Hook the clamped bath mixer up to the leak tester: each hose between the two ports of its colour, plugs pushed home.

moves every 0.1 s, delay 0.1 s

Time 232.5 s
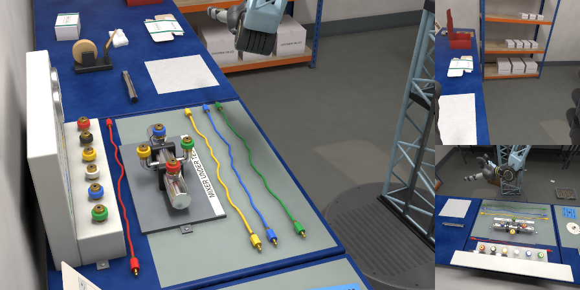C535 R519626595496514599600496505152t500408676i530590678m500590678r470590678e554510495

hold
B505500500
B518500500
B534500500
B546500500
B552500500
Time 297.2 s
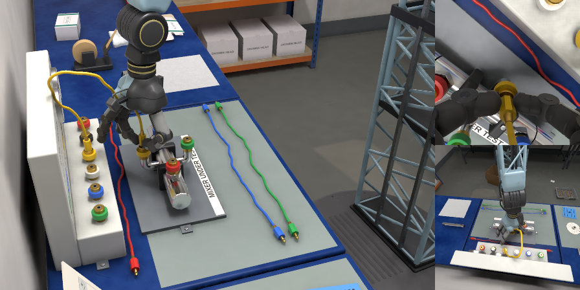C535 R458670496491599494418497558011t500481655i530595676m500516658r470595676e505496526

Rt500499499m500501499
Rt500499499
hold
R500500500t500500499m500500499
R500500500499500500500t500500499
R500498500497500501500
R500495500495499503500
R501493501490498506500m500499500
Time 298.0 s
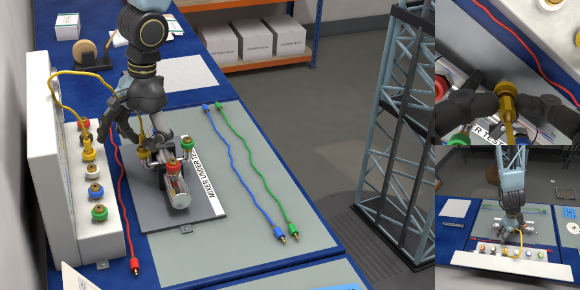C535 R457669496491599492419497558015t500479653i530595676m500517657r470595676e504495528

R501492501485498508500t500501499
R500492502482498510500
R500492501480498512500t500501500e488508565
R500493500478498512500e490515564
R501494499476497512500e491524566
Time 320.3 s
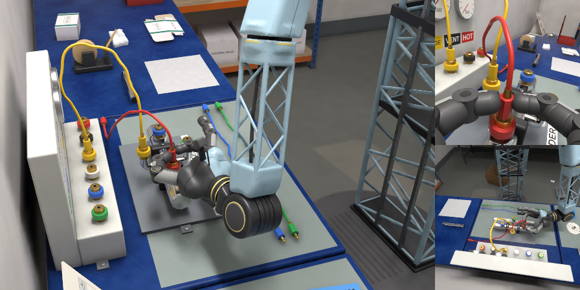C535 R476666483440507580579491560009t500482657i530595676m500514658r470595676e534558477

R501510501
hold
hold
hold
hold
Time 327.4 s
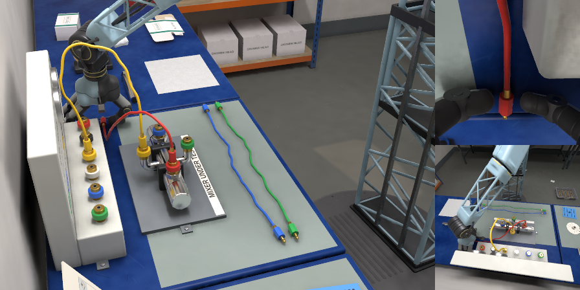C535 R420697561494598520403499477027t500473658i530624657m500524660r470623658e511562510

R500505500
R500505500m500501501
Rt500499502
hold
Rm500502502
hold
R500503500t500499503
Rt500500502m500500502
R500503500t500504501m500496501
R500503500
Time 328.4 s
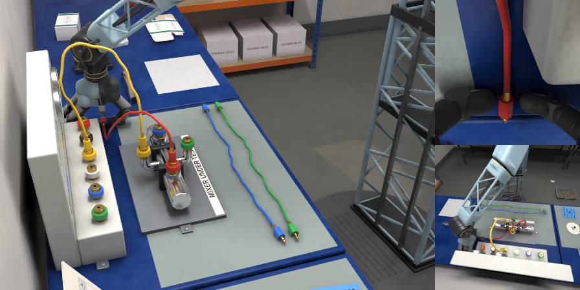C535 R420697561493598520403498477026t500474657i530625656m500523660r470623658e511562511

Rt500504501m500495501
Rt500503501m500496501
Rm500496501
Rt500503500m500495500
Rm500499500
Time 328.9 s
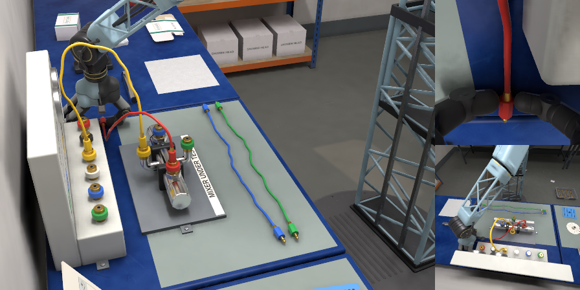C535 R420697561493598520403498477015t500479657i530625656m500517660r470623658e511562511

Rt500502499i500498502m500494497r500500499
Rt500510494i500494506m500481489r500498502
Rt500518489i500493506m500470479r500495505
Rt500520488m500469477r500493506
R500500500500501499500t500521488i500493506m500468477r500492506
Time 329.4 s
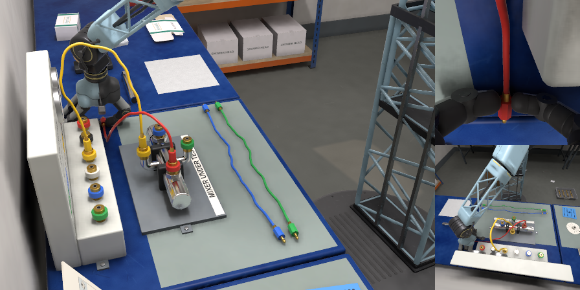C535 R420698561493598519403497477009t500481656i530624658m500513658r470618663e511562511

R501491499499501498500t500521488i500493506r500492506
R502480498497501498500i500492506r500493505
R501467496494503498500t500519488i500492506m500469478r500494504
R501460494490505498500t500516491i500492506m500473483
R501459493485508499500t500517490i500492505m500471481r500497502e486450513
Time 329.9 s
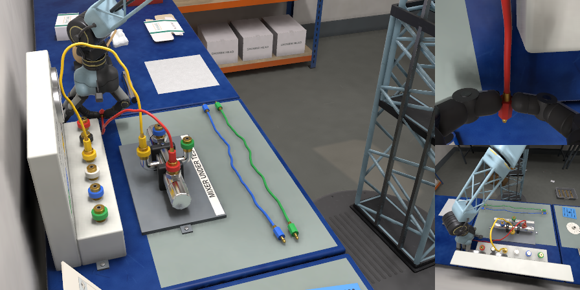C535 R420688559495599513402497481009t500482656i530614665m500514659r470607671e509555510

R502463493482510501500t500520488i500492505m500468478r500497501
R502467492480511503500t500521487i500492505m500467476r500498501
R503473491479511505500i500492505r500498501
R503477490479512507500i500492504r500496502
R504480490479511508500t500520487i500495502r500497502
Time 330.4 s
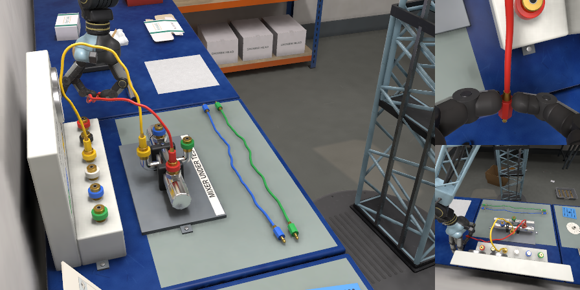C535 R421671554488598481401488501008t500482657i530602673m500514659r470604673e503529519

R504481489479511509500i500497501r500497501
R503483488479511508500i500496501r500498501
R503485487479511507500
R503486487478510505500i500498501r500497501
R502487487477510503500
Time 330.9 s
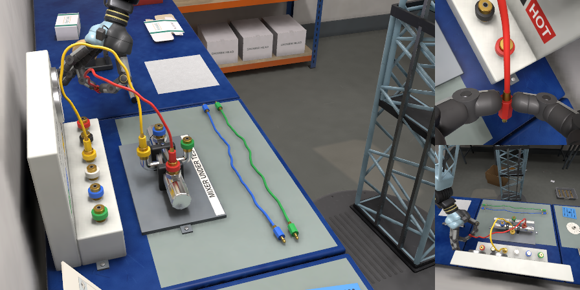C535 R423662547468582452406479527008t500482657i530594676m500514659r470600675e499514534

R501489488477511502500
R500490487477511502500r500497501
R500491486477510502500
R498492485478510503500
R496494485479511504500
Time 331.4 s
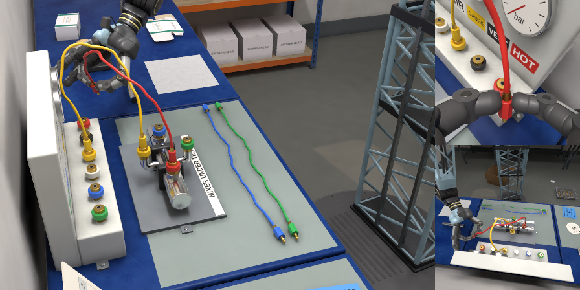C535 R422656540454557432414491551008t500482657i530595676m500514659r470595676e496514551

R494496484480510505500
R493498484483509507500
R491502484486508508500e498527510
R489507484489507508500
R491515487492505506500
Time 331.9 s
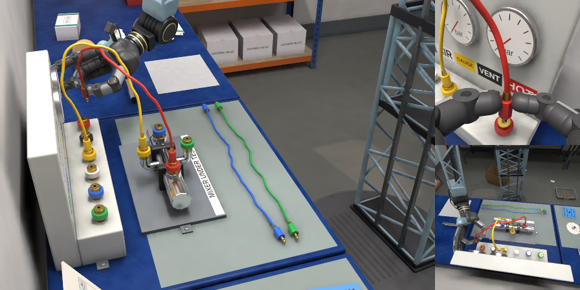C535 R418654531438529427424500565008t500482657i530595676m500514659r470594676e494524561

R493519492495503504500
R497514497498502503500
hold
Rt500519488i500499500m500469477
Rt500516491i500496502m500473482r500496502
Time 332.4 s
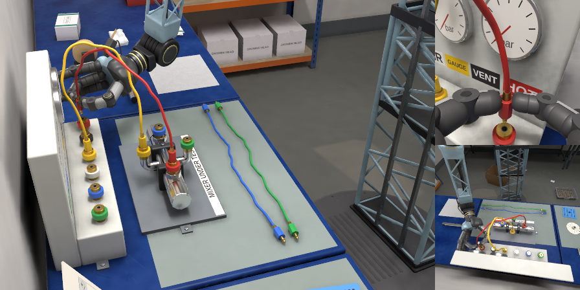C535 R415660528433521429427500568008t500482657i530595676m500514659r470594676e494536563

R500500500t500513493i500492503m500477486r500492503
Rt500510495m500482490
Rt500509496i500499500m500484491r500499500
R500501500t500509495i500504499r500504499
R500504500
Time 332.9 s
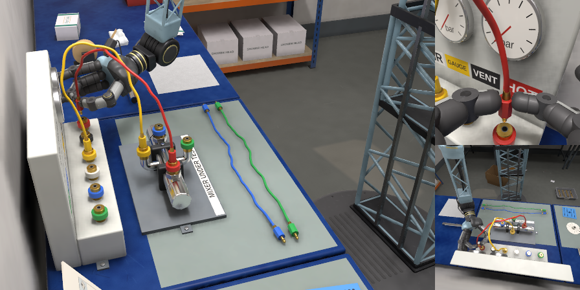C535 R415660528433521429427500568009t500481657i530588679m500514660r470588679e494536563

R500505500501500501500i500504498r500504498
R500506500
R500506500
R501506500
R501505500
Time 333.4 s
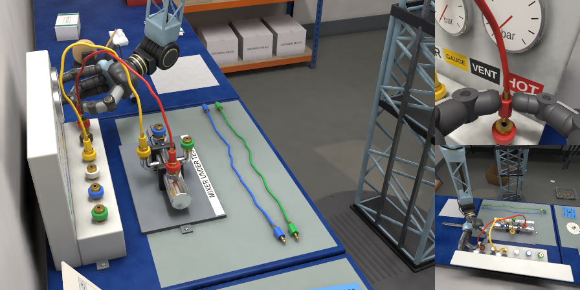C535 R415663528433521429427498568009t500481657i530593677m500514660r470593676e495538563

R500504500
R500504500
R500505500
R500506500t500512493i500501500m500480487r500501500
R500507500t500514492m500477485
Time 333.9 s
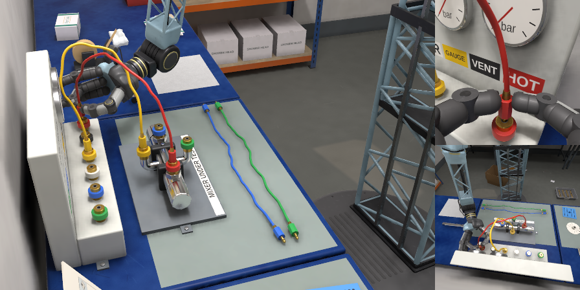C535 R415665528433521429427498568009t500481657i530593676m500514660r470593676e495540563

R501508500t500516491i500501500m500474482
R501509499t500518489m500471479
R501509500t500520487m500468476
R502510500t500521487m500467475
R502511500
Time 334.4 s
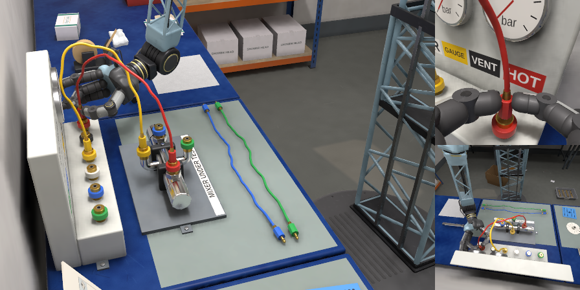C535 R415666528433520429427498568008t500482656i530595676m500514659r470595676e495542563

R502513500
R502514500
R501514499
hold
hold
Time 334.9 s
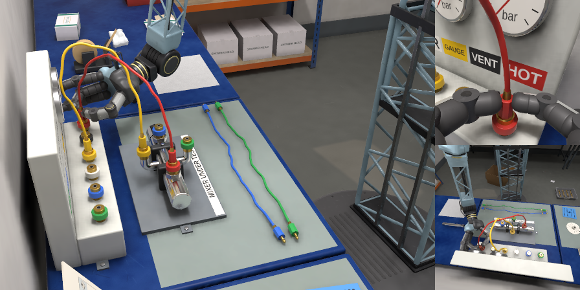C535 R416668528433520429427498568008t500482656i530595676m500514659r470595676e495544563

R500507500
R500502500t500515491m500474483
R499501500t500505497m500490495
Rt500499500m500499500
Rm500499500
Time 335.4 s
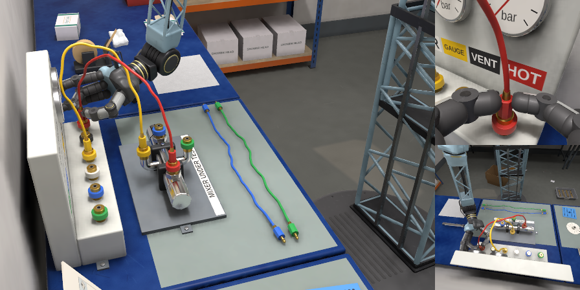C535 R416668528433521429427498568010t500481657i530595676m500514659r470595676e495543564

Rm500500499
Rt500500499m500500499
Rt500498500m500502500
Rt500495500i500510495m500506500r500510495
R500501499t500494501i500517491m500507500r500517491
Ri500517490r500517490
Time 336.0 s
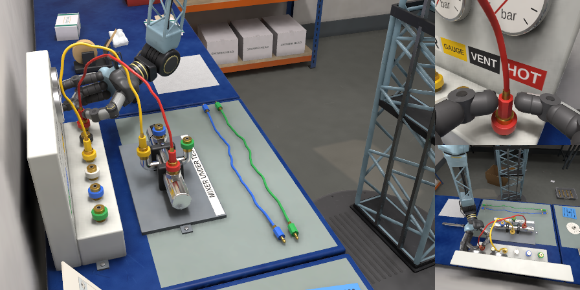C535 R415668528433521429427498568019t500477656i530600674m500519659r470600674e495543564

R502499502t500499501i500516489m500502501r500516489
R511497511501500499500t500498501i500514490m500503501r500514490
R523494522502501499500t500499501i500510492r500511492e498486506
R535492531504502497500i500506495e498475506
R544493535506504493500r500502498e498468505
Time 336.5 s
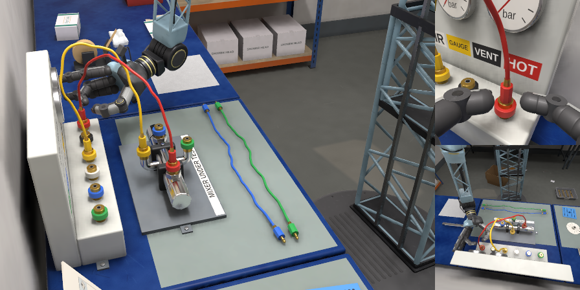C535 R422667535432523430428498569028t500473658i530622659m500524660r470624658e495540565

R550494537510506489500e499459500
R554497535513508486500r500502498e501454493
R553497531514509484500r500503497e502455486
R553503527515510482500e504459480
R549502526515510481500e506460477
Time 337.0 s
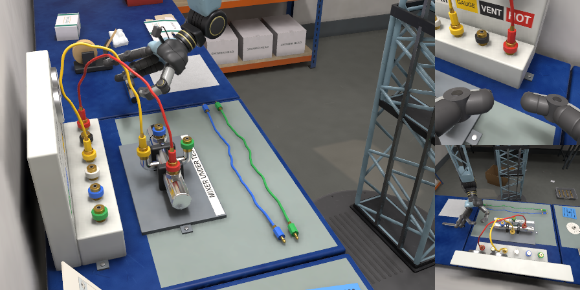C535 R449665553432551448438498579028t500473658i530625657m500525660r470622659e495519563

R549505523514510480500r500504496e507465475
R546504522513511480500e507468475
R545506521513511479500e508471475
R544509520512510478500e508476477
R544510520512510478500
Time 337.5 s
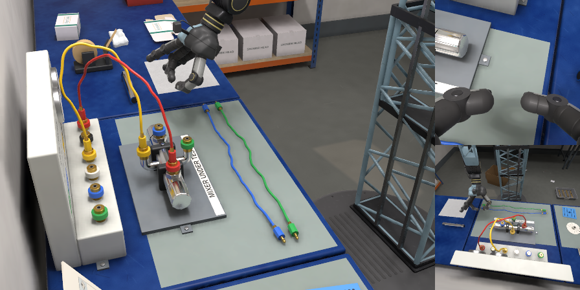C535 R474668566448582475454498589028t500473658i530625657m500525660r470622659e498502552

R541512518510510479500
R537517516509509480500
R531523514507508483500e498507497
R525527511506507486500
R516529507504504490500
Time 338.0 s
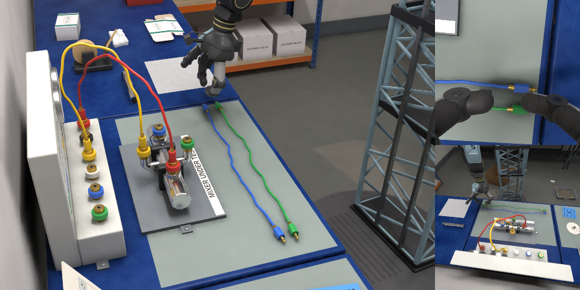C535 R494677575476597495468497595028t500473658i530625657m500525660r470622659e499498548

R508527503502502495500
R503517502
R501505500
hold
hold
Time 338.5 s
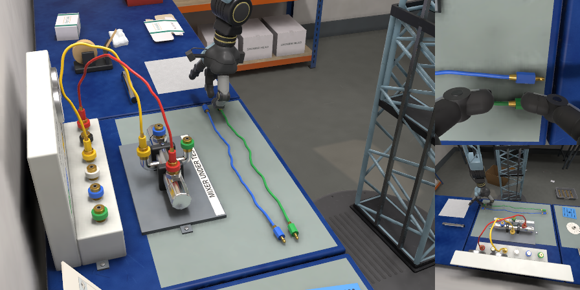C535 R498686577482598498471497596028t500473658i530625657m500525660r470622659e497507549

R500505502
R500510504
R500515505e497515502
R499516504e497516500
R500516502e498518499
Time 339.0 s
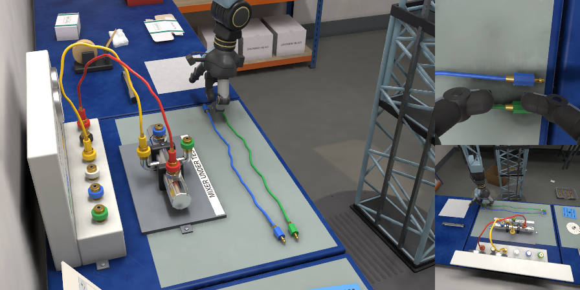C535 R497691578482598498471497596028t500473658i530625657m500525660r470622659e496511549

R500513501500500500500e499515497
R501510500e499510499
R500505500
R498502499
R495501499
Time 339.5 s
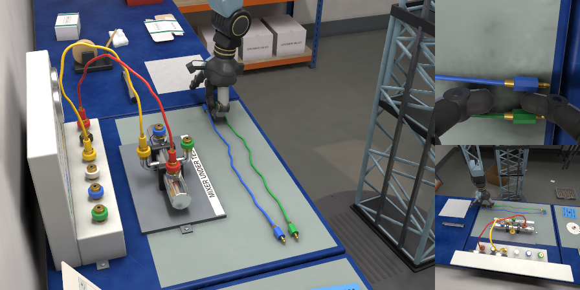C535 R497696579482598498471497596028t500473658i530625657m500525660r470622659e496517550

R491500497
R488500496
R486500496
R485500495
R487500496
